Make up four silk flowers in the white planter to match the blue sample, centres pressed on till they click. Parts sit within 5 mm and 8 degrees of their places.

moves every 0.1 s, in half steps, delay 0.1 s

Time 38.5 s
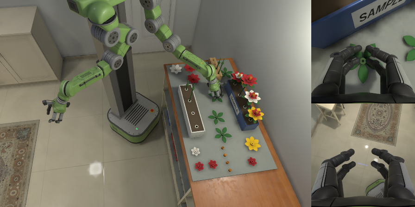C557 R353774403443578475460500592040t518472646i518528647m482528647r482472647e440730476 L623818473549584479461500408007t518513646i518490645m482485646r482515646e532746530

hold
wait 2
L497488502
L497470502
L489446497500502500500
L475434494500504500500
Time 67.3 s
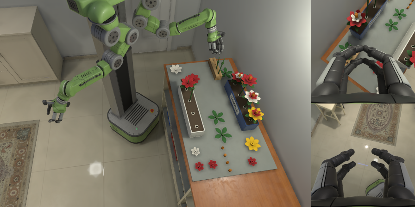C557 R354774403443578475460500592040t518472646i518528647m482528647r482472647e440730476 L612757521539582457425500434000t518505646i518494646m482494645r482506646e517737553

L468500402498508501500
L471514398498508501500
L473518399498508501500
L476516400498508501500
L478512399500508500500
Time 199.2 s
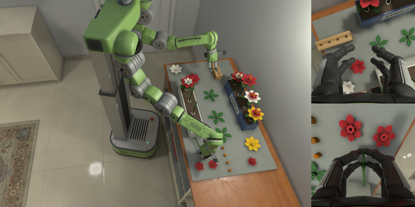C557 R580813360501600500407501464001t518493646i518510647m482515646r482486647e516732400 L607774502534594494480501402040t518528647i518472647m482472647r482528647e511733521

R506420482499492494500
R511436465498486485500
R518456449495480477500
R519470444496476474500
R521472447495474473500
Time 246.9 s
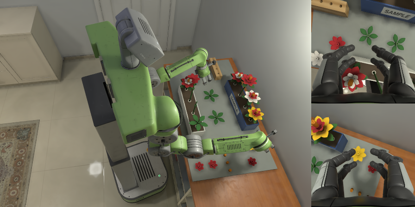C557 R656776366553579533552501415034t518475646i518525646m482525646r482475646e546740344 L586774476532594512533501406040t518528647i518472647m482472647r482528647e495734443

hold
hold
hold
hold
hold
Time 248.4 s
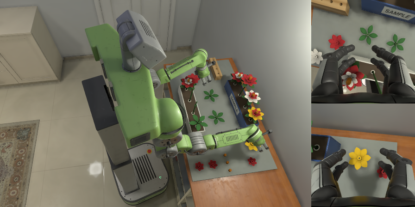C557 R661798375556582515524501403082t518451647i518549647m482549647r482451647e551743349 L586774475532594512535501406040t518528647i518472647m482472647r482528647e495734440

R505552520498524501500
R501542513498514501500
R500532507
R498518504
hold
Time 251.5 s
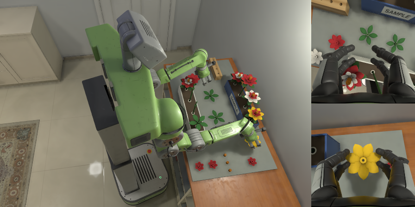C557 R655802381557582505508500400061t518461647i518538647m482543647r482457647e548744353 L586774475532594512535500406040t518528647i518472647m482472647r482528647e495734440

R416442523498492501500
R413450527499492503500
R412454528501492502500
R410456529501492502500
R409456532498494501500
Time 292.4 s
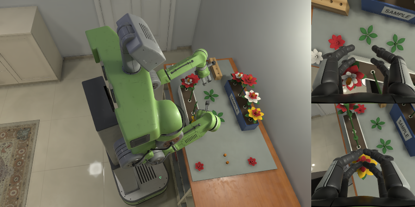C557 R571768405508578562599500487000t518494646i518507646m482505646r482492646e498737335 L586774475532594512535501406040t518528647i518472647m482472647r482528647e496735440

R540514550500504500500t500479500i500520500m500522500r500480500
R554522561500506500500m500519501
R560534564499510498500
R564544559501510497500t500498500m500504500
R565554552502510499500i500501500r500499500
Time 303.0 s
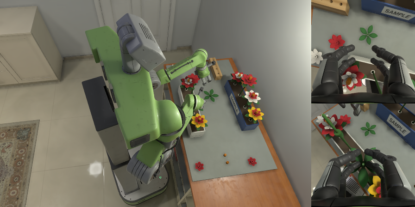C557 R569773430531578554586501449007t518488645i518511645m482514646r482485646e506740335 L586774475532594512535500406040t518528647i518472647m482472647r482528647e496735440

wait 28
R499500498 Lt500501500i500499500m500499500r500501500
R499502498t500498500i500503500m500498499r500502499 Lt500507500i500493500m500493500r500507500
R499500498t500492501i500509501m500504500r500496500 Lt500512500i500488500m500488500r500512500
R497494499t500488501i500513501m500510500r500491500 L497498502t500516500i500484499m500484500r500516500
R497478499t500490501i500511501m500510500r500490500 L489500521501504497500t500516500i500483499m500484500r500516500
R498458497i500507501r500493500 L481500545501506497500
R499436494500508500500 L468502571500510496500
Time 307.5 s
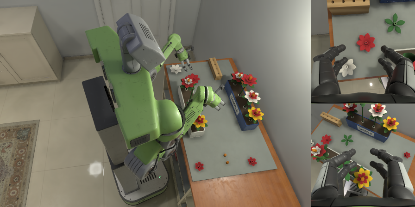C557 R590746411550579537559501419033t518475647i518525647m482525646r482475646e511735341 L563788522549587498499498400084t518550647i518450646m482451647r482549647e490741459

R576504432499528498500 L446574557502516492500
R579502433499528498500 L449570555504512495500
R579498430499528498500 L455564549504510495500
R577494427499526498500 L469552533
R572494426501524497500 L481538519
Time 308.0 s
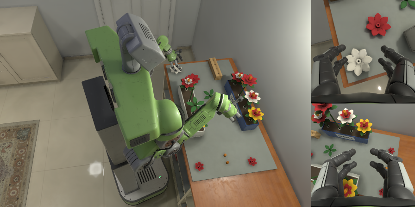C557 R611747394557579523536501407033t518475647i518525647m482525646r482475646e517734344 L550808537556582490483499402084t518550647i518450646m482451647r482549647e487744472

R565500418501524497500 L491520505
R555506410499526498500
R547510405499526498500
R541518407499526498500
R535536411500528500500
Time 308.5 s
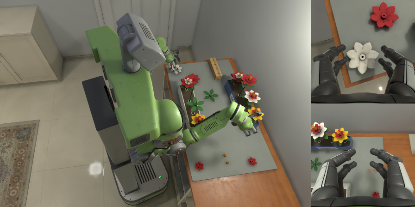C557 R627747372561578510515501401033t518475647i518525647m482525646r482475646e524734345 L547813539556582490482500402084t518550647i518450646m482451647r482549647e487745474

R531550417500530500500
R527564425499532498500
R522572428499532498500
R519574427499532498500
R516572427499530498500
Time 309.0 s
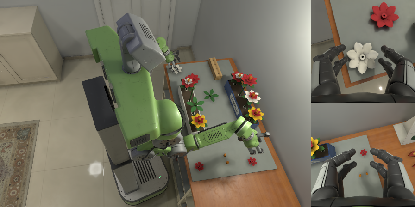C557 R635759353562579495491501400033t518475647i518525647m482525646r482475646e525738343 L547813539556583490482500402084t518550647i518450646m482451647r482549647e487745474

R513566426499528498500
R511558430499526498500
R510544444499520498500
R505534459500514500500
R503516477
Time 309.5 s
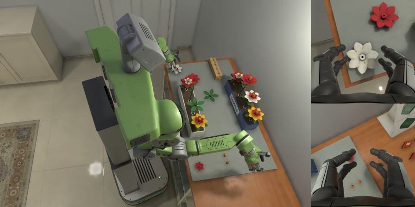C557 R640777333558578479464501407033t518475647i518525647m482525646r482475646e527742341 L547813539556583490483500402084t518550647i518450646m482451647r482549647e487745474

hold
R499500498499502498500
hold
hold
R499498498
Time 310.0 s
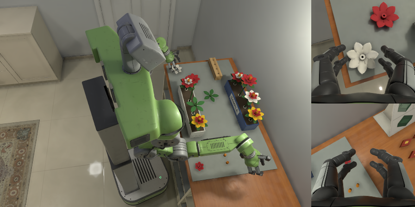C557 R640780330558578476461501408033t518475647i518525647m482525646r482475646e528743341 L547813539556583490483500402084t518550647i518450646m482451647r482549647e487745474

hold
hold
R501498497
hold
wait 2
L500512500500502500500
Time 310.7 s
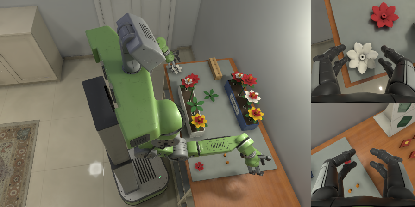C557 R640779330558578476461501408033t518475647i518525647m482525646r482475646e528743341 L547813539556583490483500402084t518550647i518450646m482451647r482549647e487745474

L498524501
L498522501
L499514498
hold
L499500498
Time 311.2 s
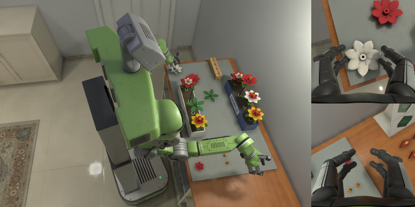C557 R640779330558578476461501408033t518475647i518525647m482525646r482475646e528743341 L548818540555583489482500402084t518550647i518450646m482451647r482549647e488745476

hold
hold
L499500498t500496500i500503500m500502500r500497500
Lt500490500i500509500m500508500r500492500
L498500497t500488500i500512500m500511500r500488500
L498500497t500501500i500502500m500501500r500499500
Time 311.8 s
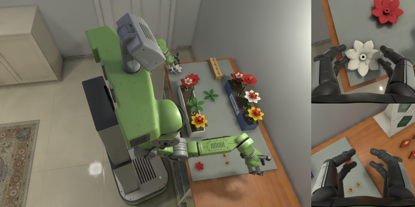C557 R640779330558578476461501408033t518475647i518525647m482525646r482475646e528743341 L548818540555583490482500402080t518548647i518452646m482451647r482548647e488745476

Lt500503500i500501500m500502500r500497500
Lr500498500
Lt500497500i500505500m500506500r500494500
L499496498
L499482498
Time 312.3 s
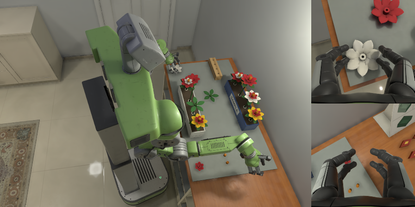C557 R640779330558578476461501408033t518475647i518525647m482525646r482475646e528743341 L548818540555583490482500402069t518544647i518459646m482456647r482543647e488745476

L499462498
L496436493500502500500
L492418486499506498500
L489402481499508498500
L485396476500510500500
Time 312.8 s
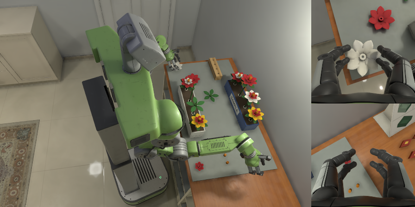C557 R640779330558578476461500408033t518475647i518525647m482525646r482475646e528743341 L547806539555582489480500402063t518541647i518462647m482456647r482543647e487743473

L484392474500512500500
L483394473497512499500
L483394473497512499500
L483394473498512501500
L483394473498512501500
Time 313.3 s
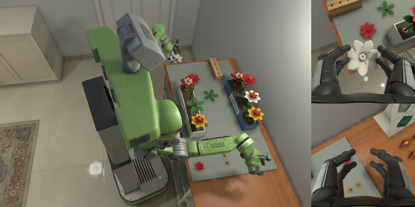C557 R640779330558578476461500408033t518475647i518525647m482525646r482475646e528743341 L543779532555582485472501404063t518541647i518463647m482456647r482543647e484734469

L487394471497512499500e498450501
L494398459497514499500
L502408445498514501500e503470486
L517432424498514501500
L532454410497514499500
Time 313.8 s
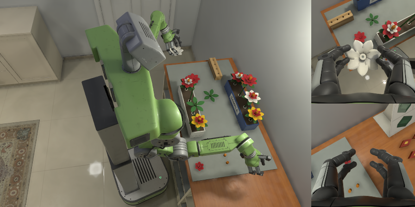C557 R640779330558578476461500408033t518475647i518525647m482525646r482475646e528742341 L541752522552583479462501408063t518541647i518463647m482456647r482543647e484723466

L542474404497514499500
L547490401497512499500
L549496400497512499500
L549500400497512499500
L549500400497512499500
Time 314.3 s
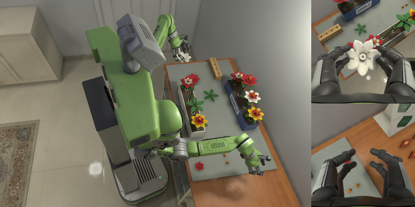C557 R640779330558578476461501408033t518475647i518525647m482525646r482475646e528743341 L551746498550583474453501412063t518541647i518463647m482456647r482543647e485728454

L547500401498512501500
L549498400497512499500
L549498400497512499500
L547498401497512499500
L547498401499512498500
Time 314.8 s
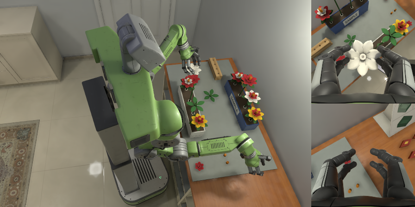C557 R640779330558578476461501408033t518475647i518525647m482525646r482475646e528743341 L563746474547583469445500417063t518541647i518463647m482456647r482543647e486731445

L547500401499510498500
L547500401499510498500
L545500402497512499500
L538504402497512499500
L517518405499514498500
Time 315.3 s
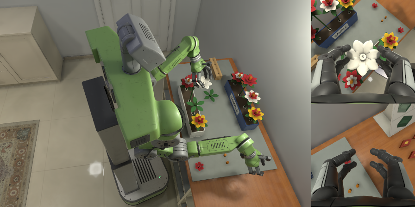C557 R640779329558578476461501408033t518475647i518525647m482525646r482475646e528743341 L577746446543583464436500423063t518541647i518463647m482456647r482543647e490733440

L487534414499516498500
L456546443499516498500
L437550470499514498500
L443546488
L465536496498504501500
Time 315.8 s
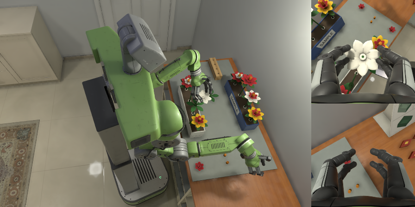C557 R641779329557578476461501408033t518475647i518525647m482525646r482475646e528743341 L573755427539582459427501432063t518541647i518463647m482456647r482543647e482739434

L484522500
hold
hold
L499498498
hold
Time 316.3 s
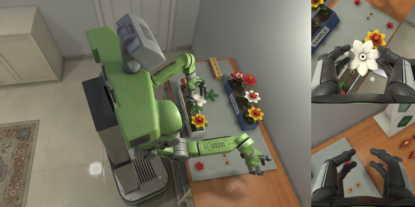C557 R641779330557578476461501408033t518475647i518525647m482525646r482475646e528743341 L568760427538582458426500433063t518541647i518463647m482456647r482543647e477741433

hold
hold
hold
hold
hold
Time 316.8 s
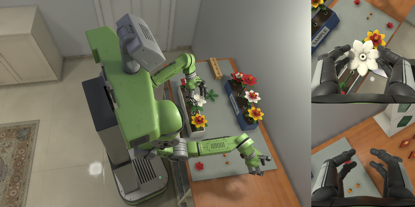C557 R640779329558578476461501408033t518475647i518525647m482525646r482475646e528743341 L568760427538582458426500433063t518541647i518463647m482456647r482543647e477741433

hold
hold
hold
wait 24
L496504500
L494508501
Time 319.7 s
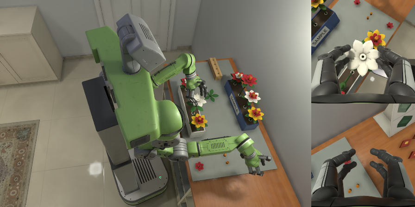C557 R640779329558578476461501408033t518475647i518525647m482525646r482475646e528743341 L568760427538582458426500433063t518541647i518463647m482456647r482543647e477741433

L497512502
L497514502
L497518499
L497520499
L497522499
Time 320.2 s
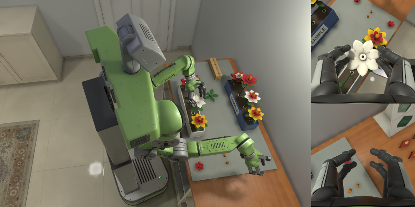C557 R640779329558578476461501408033t518475647i518525647m482525646r482475646e528743341 L568764427538582458426500433063t518541647i518463647m482456647r482543647e476742433

L498524501
L498520501
L497514499
L497508499
hold
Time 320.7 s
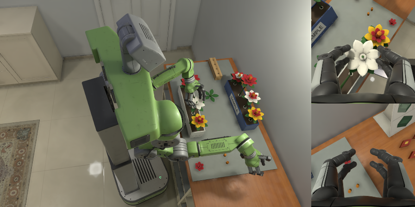C557 R640779329558578476461501408033t518475647i518525647m482525646r482475646e528743341 L568769427538582458426500433063t518541647i518463647m482456647r482543647e475745432

hold
hold
hold
hold
L496498500
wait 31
Rt500495500i500505500m500504500r500496500 L498500501i500499500
Rt500491500i500509500m500509500r500491500 L498502501t500503500i500495500m500501500r500499500
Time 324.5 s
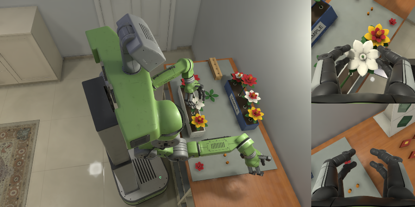C557 R640779329558578476461501408034t518475647i518525647m482525646r482475646e528743341 L567770427538582458426500433063t518541647i518463647m482456647r482543647e475745432

Lt500508500i500489500m500495500r500505500
R499502503 L497494499t500509500i500488500m500493500r500508500
R507516512 L497480499i500491500m500493500r500508500
R517536525i500501500 L502466503r500505500
R527556537500502500500 L518458517499498498500m500499500r500502500
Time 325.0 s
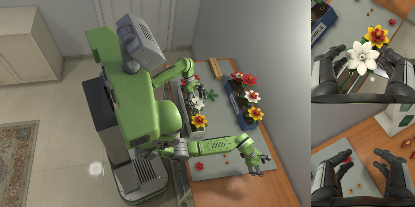C557 R642782331557578476461500408051t518466647i518533647m482534647r482466646e529743341 L567767427538582458426500433084t518550647i518450647m482449647r482550647e475744432

R537570545 L535458535499496498500
R541578552500502500500 L552462550499492498500
R542580554500502500500 L563466557498490497500
R539576551 L567472560498490497500
R533570546501502497500 L569478556498490497500
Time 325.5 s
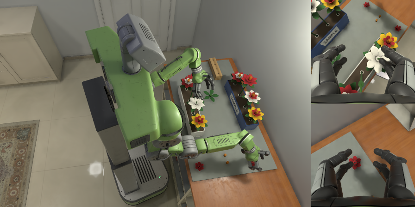C557 R653802344556579474459500409051t518466647i518534647m482534647r482466646e540746345 L580758438541581459429500429085t518550647i518449647m482449647r482551647e487739437

R522558531 L575488550498488497500
R511542519 L580496542498488497500
R501522506 L576508533500490496500
R498506501 L570516523499490494500
L555518513500490496500
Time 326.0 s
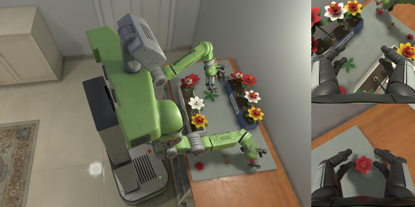C557 R657813350557578474458500409051t518466647i518534647m482534647r482466646e548747349 L599756449545580460435499424085t518551647i518449647m482449647r482551647e504734445

L537514508
L518508503501496497500
L504504500
Le500514500
hold
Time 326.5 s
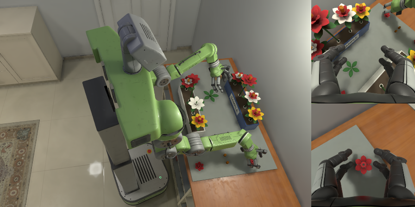C557 R657813350557578474458500409051t518466647i518534647m482534647r482466646e548747349 L609760452549579462439500421085t518551647i518449647m482449647r482551647e510734447

hold
hold
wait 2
R497498502
hold
R497498499
